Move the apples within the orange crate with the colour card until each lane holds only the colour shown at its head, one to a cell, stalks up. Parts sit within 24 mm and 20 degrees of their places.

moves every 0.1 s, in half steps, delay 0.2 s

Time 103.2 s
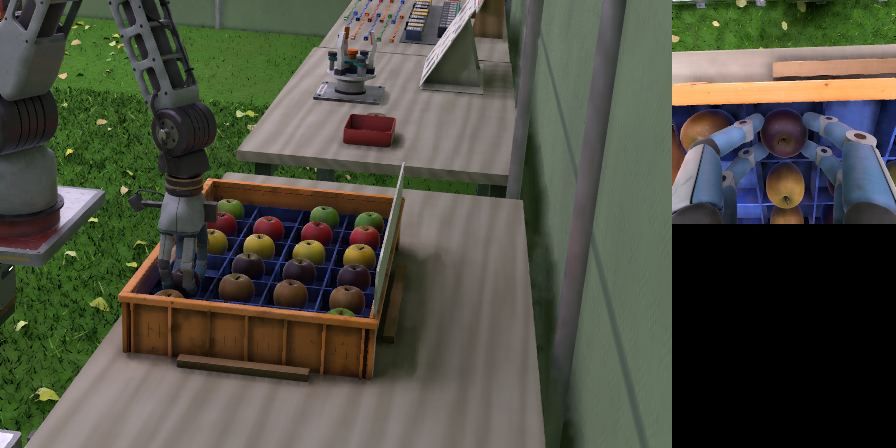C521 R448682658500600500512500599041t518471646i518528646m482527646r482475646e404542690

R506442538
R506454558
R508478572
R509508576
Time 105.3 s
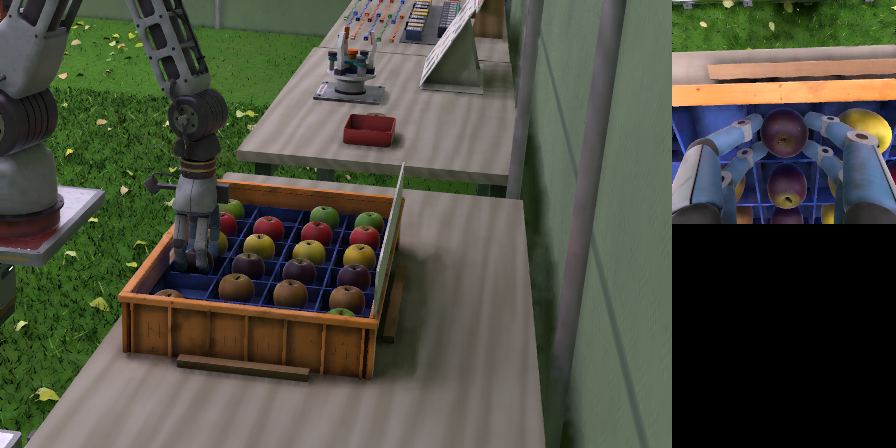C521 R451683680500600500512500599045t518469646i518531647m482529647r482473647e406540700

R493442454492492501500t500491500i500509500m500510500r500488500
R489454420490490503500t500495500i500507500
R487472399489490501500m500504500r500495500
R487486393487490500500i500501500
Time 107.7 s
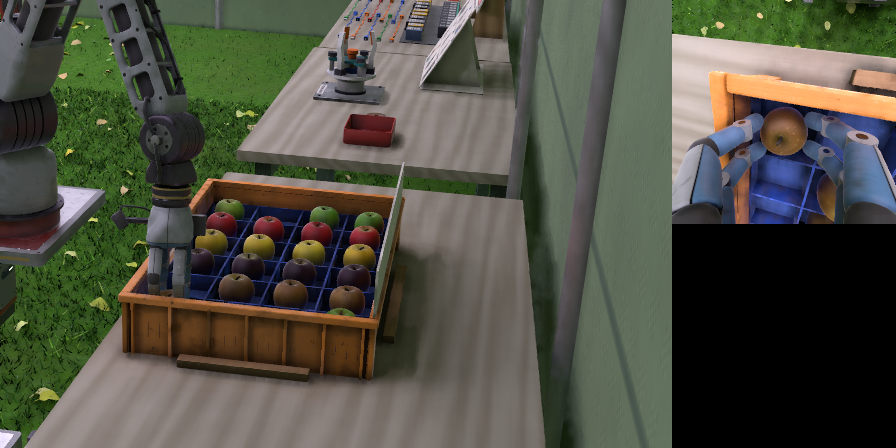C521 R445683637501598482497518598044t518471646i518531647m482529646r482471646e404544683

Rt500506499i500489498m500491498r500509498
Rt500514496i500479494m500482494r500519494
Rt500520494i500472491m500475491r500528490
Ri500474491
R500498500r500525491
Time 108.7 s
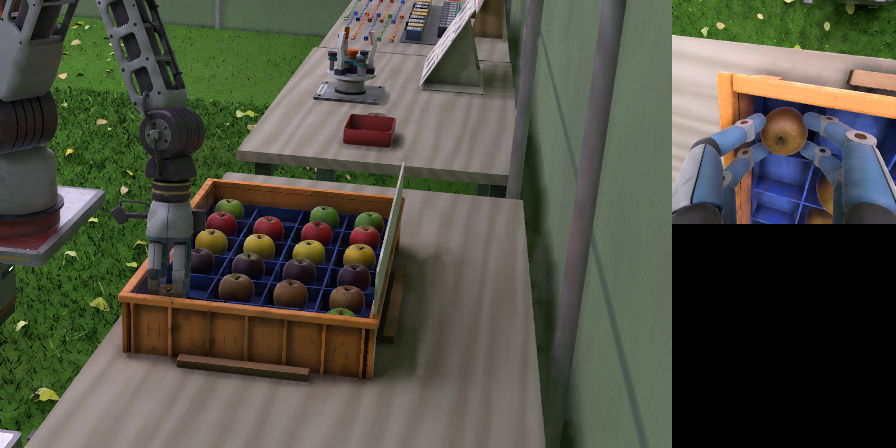C521 R445678637500598482497518598039t519473646i518528646m482525646r482474646e401541687

R510478571500512500500
R509508573500512500500
R508532565503512500500
R507550546503512500500
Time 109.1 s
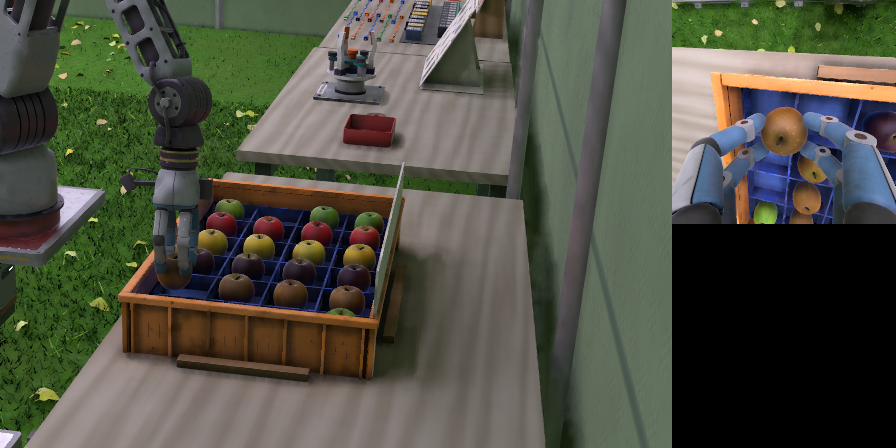C521 R447671650499598482505518598039t519473646i518528646m482525646r482474646e398538696

R503554525500510500500
R503542510
R500524503
R499510502
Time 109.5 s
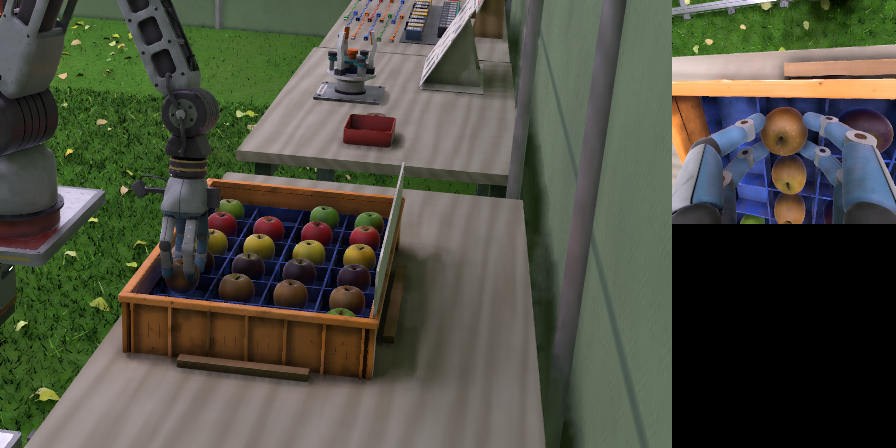C521 R448681658498598482512518598039t519473646i518528646m482525646r482474646e405541695

hold
R500500500
hold
Rt500513496i500480494m500482494r500519494
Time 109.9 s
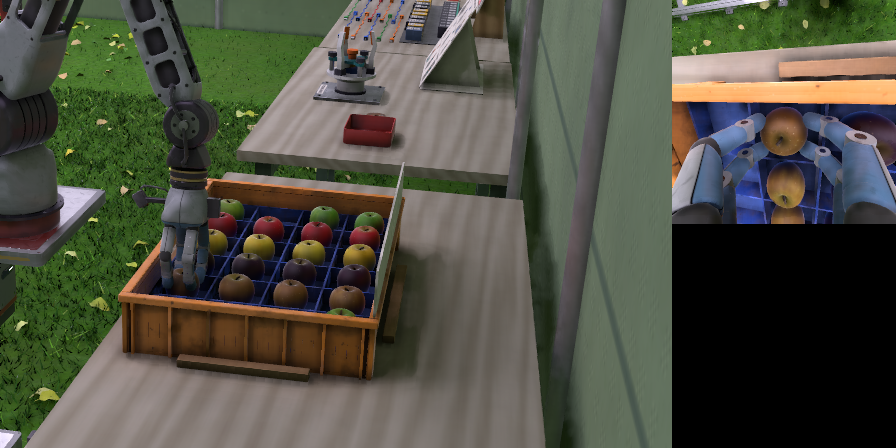C521 R448683658498598482512518598040t519473646i518529646m482525646r482474646e406541695

R500502500t500504499i500493499m500494499r500507499
Rt500499500i500501500m500501500r500499500
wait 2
R500498500t500499500i500501500m500501500r500500499
R500488500t500497500i500502500m500503500r500498500
R504464498501498498500t500493500i500507500m500509500r500492500
R512446494t499491500i500509500m500511500r500489500
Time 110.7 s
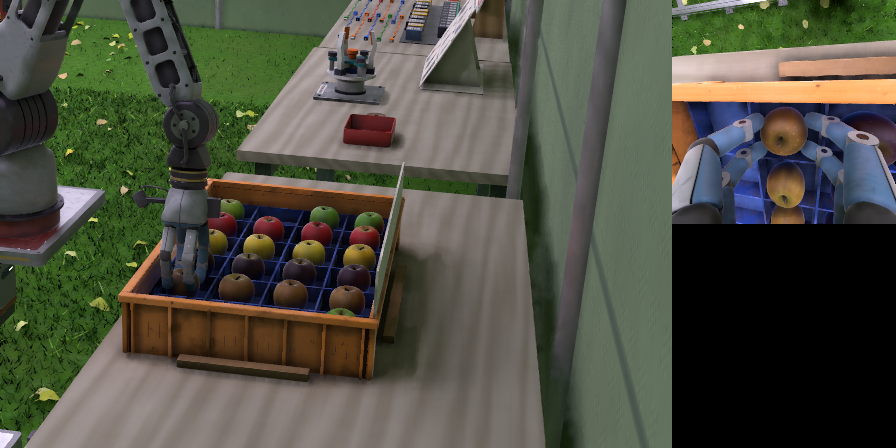C521 R448682658498598482512518598045t519470646i518531646m482528646r482472646e405541695

R536446483500496497500i500506500r500491500
R563456471500494497500
R578470462501492496500t500499501r500498501
R585484459499494494500
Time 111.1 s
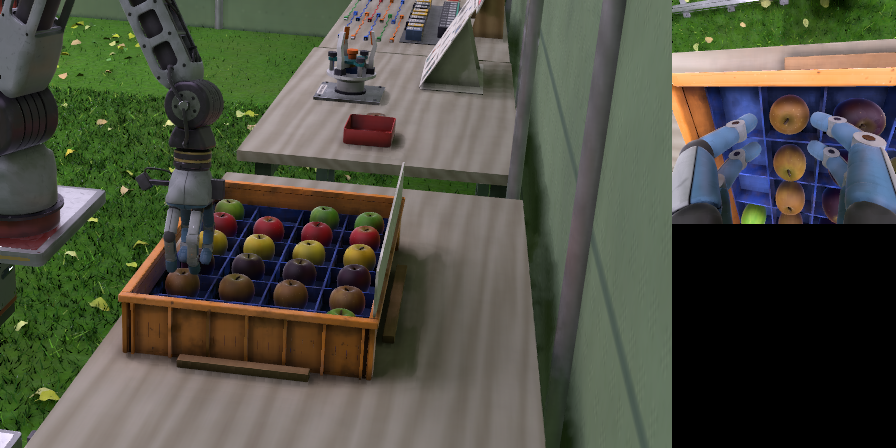C521 R452673657500598482511518598060t518462646i518538646m482537646r482463646e401539697

R585496459499494494500
R586498461499494494500
R585500459499494494500
R586500461499494494500
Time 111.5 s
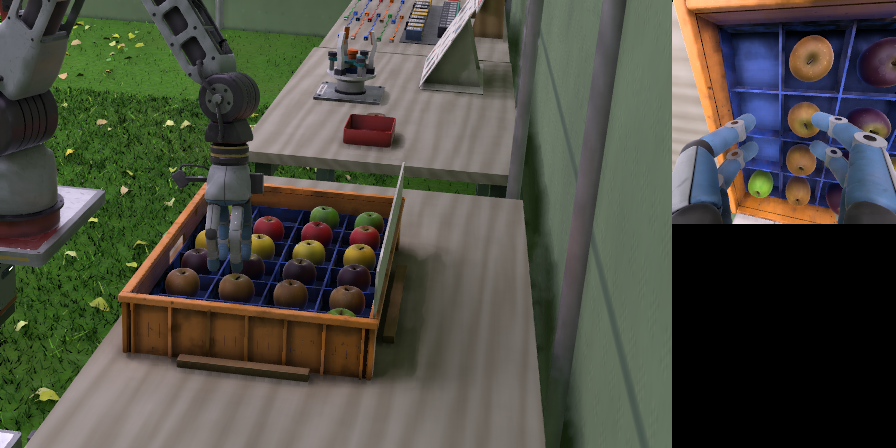C521 R471669647504598483506517598062t518461647i518539646m482539646r482460647e411544692

R586500461498492496500
R588500459499492494500
R586500461499494494500
R583500461499494494500
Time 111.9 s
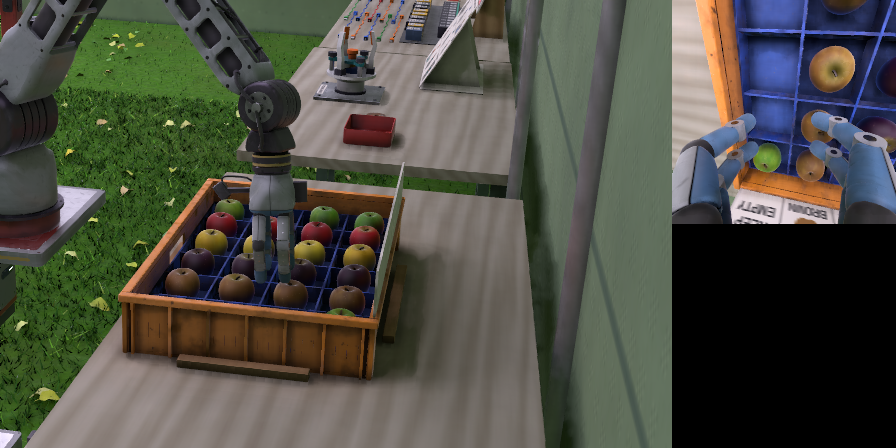C521 R488669640507598483502517598062t518461647i518539646m482539646r482461647e418550688

R575504465499494494500
R561508471
R535510484500498497500
R512512494
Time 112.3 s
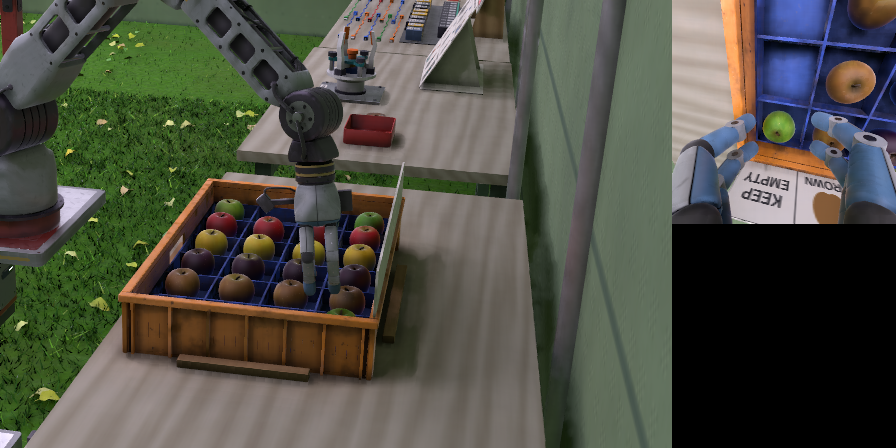C521 R506669632511598483498517599062t518461647i518539646m482539646r482461647e428560682

R501508498
hold
hold
R501522498t500502500i500498501m500498501r500502500
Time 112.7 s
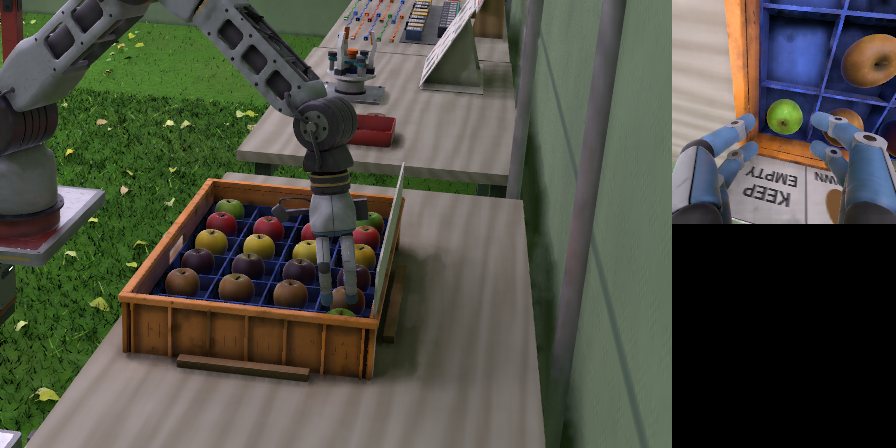C521 R510671630512598483498517599062t518461647i518539646m482539646r482461647e432563680

R504544495t500505500i500495501m500495501r500505500
R505550494t500505500i500495500m500495500
R505540494t500505500i500495500m500495500r500505500
R504528495t500505500i500495500m500495500r500505500
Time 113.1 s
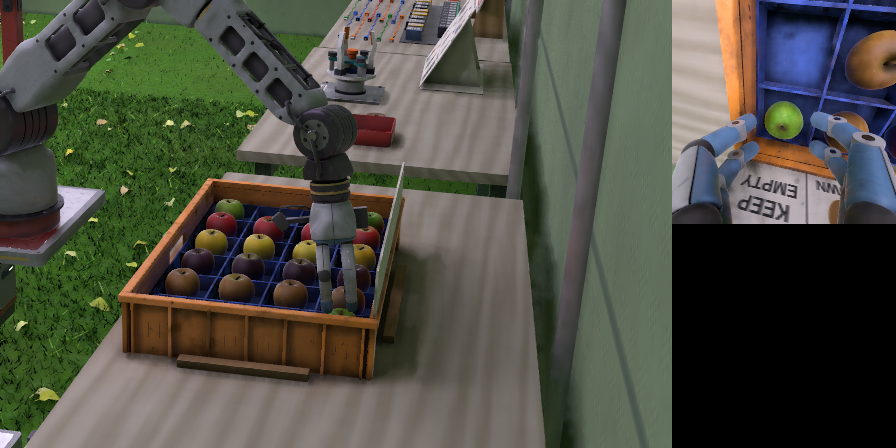C521 R511677629512598483498517599056t518464647i518536647m482536647r482463647e434567679

R502518497t500506500i500495500m500495500r500505500
Rt500506500i500495500m500495500r500505500
R500504500t500500499i500494500m500495500r500505500
Rt500499500i500494500m500499500r500505500
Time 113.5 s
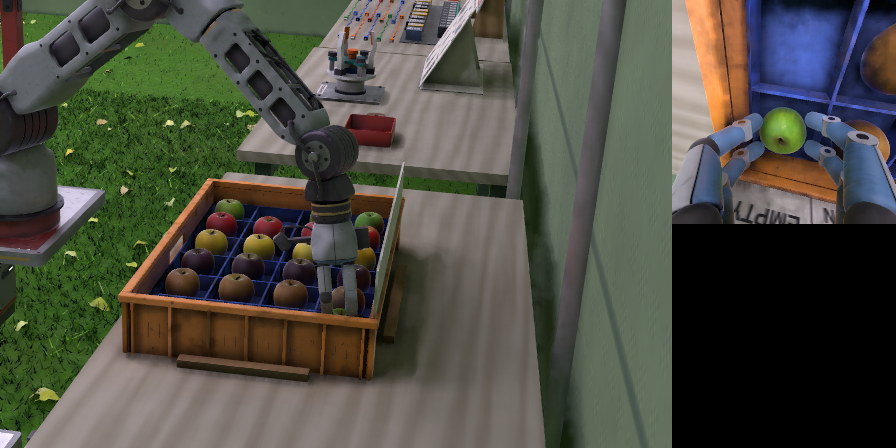C521 R512682628513598483498517598043t518471647i518530647m482531647r482469647e436569678

Rt500503499i500498499m500498499r500502499
Rt500511498i500490497m500489497r500512497
Rt500518495i500480493m500478493r500522493
Rt500521493i500473490m500472490r500527490
Rr500526491
R500498500m500473491r500525491
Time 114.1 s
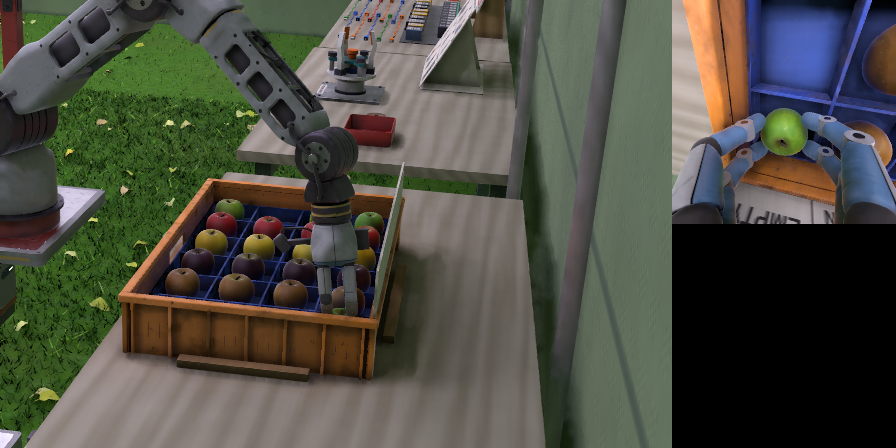C521 R511683628513598483498517598036t519474646i518526646m482528646r482474646e436569678

R500486500t500518494
R499468502498502499500
R495442516498510499500
R492428537500520500500
R485432565502530501500
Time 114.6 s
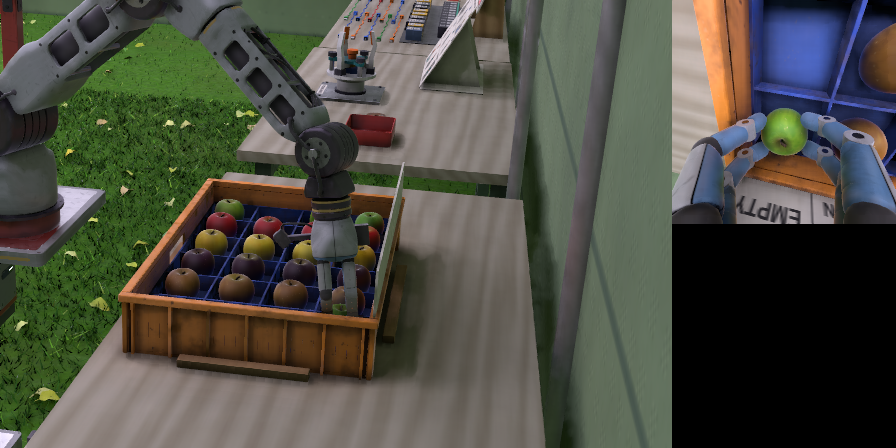C521 R511678629513598482499518598036t519474646i518526646m482528646r482474646e433565680

R480448588502538501500
R476470603500540500500
R475488607500542500500
R474498609502542501500
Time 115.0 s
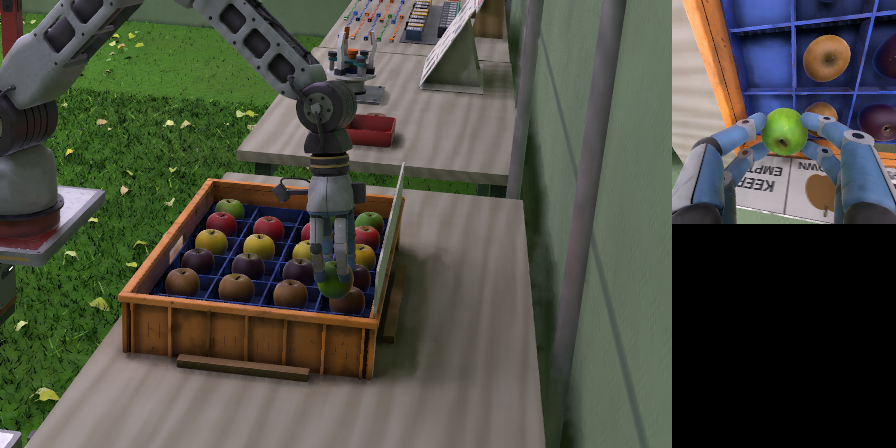C521 R507665644508598480522518596036t519474646i518526646m482528646r482474646e428556691

R474500609502542501500
R474500609502542501500
R472500610503542500500
R471500609503542500500
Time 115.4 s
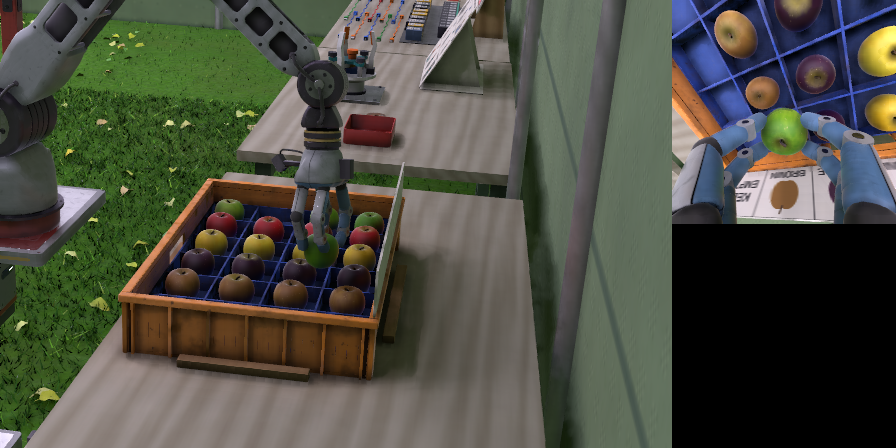C521 R502665666502598478550518585036t519474646i518526646m482528646r482474646e425551703

R474500609500542500500
R474502609502542501500
R474500609502542501500
R472500608503542500500
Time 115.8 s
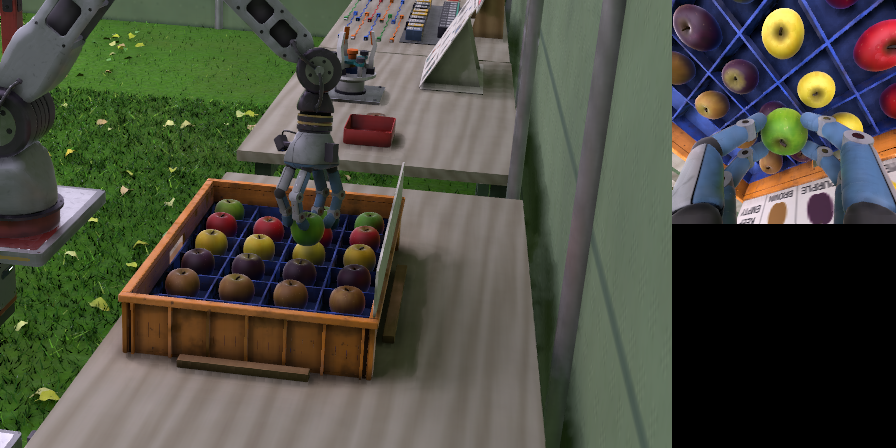C521 R495665690496598478574518565036t519474646i518526646m482528646r482474646e423548713

R472502608503542500500
R473500606502542501500
R475502607502542501500
R474508609502542501500
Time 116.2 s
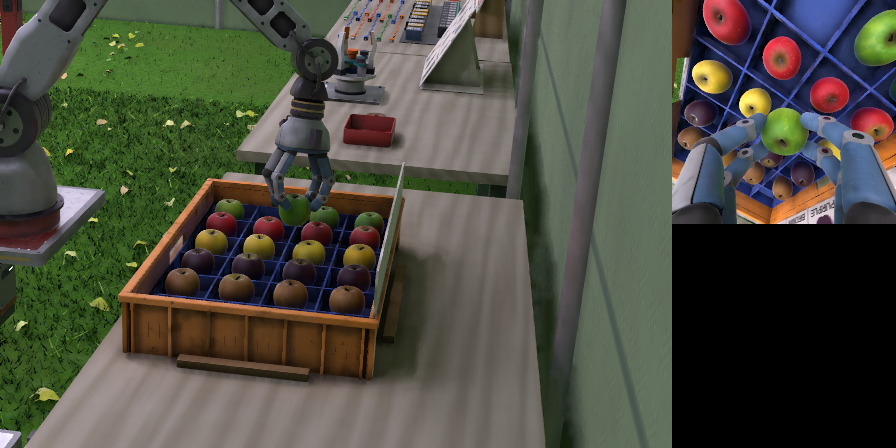C521 R489665713490598481590517540036t519474646i518526646m482528646r482474646e421547722

R473520603502542501500
R477540591502542501500
R481560576503542500500
R488566549501536498500
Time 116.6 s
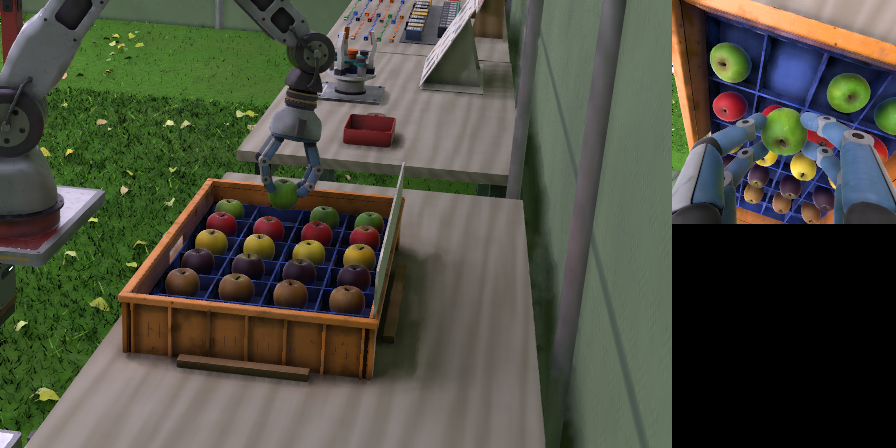C521 R484668735484598485598517510036t519474646i518526646m482528646r482474646e423548731

R493560522501526498500
R499542507502514501500t499518494i501474490m501474491r501525491
R502524501i501474490m501474491r501525491
R500510500i501474490m501474491r501524491
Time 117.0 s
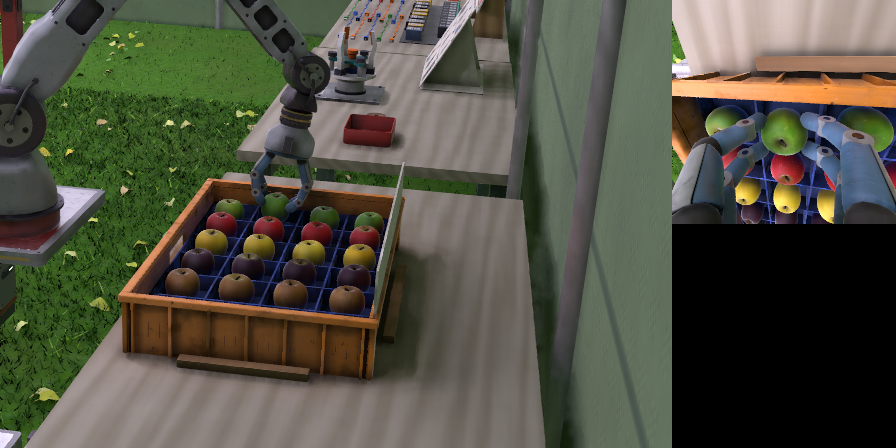C521 R481681744482598489598517487036t519474646i518526646m482528646r482474646e429554735

Ri501474491m501474492r501525492
Ri501475491m501474492r501525492
Ri501474490m501474491r501525491
R500504500t499514496i501480494m501480494r501519494
Rt500505499i500493499m500493499r500507499
R500506500t500499500i500501500m500500501r500500501
Rm500501500r500499500
hold
R498500499t500500499i500501500m500501500
R498490499501500498500t500498500i500503500m500503500r500498500
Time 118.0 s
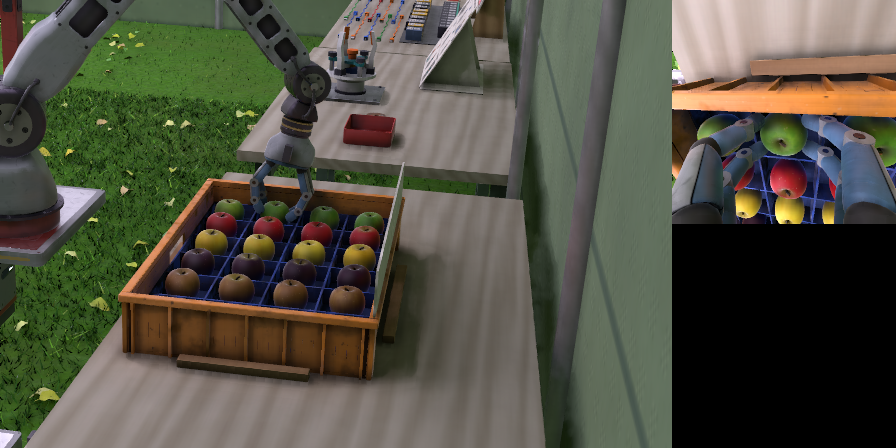C521 R481683745481598490597518486040t519472646i518528646m482530646r482471646e430554735

R498466499502500494500t500493500i500508500m500507500r500493500
R498440499503500492500t500489500i500511500m500510500r500489500
R495424496503500492500t500492500i500508500m500507500r500491500
R492420494503500492500m500503500
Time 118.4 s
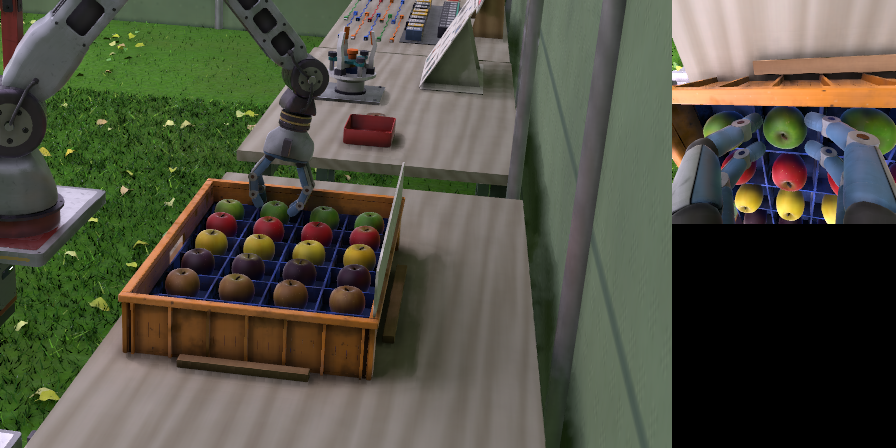C521 R481676744484598491598515487054t519465646i518535646m482536646r482466646e424550733

R484416488505500491500
R476420482505500491500
R466426476503500492500
R459432471505500494500
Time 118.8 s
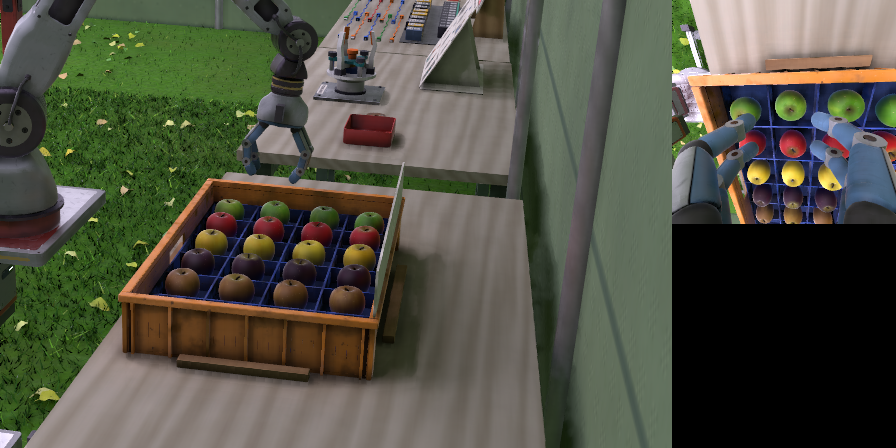C521 R478659742491599495599508487061t519461646i518539646m482539646r482461646e410541729

R451440465505500494500
R448450462503500492500
R458466470503500492500
R472480478503500492500
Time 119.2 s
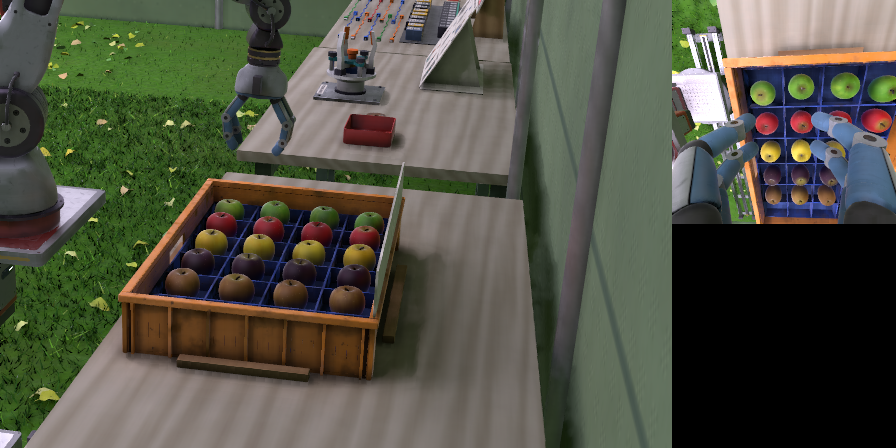C521 R468646735497600498599503487061t519461646i518539646m482539646r482461646e392534723

R486492489
R495496496501500498500
hold
R500500500
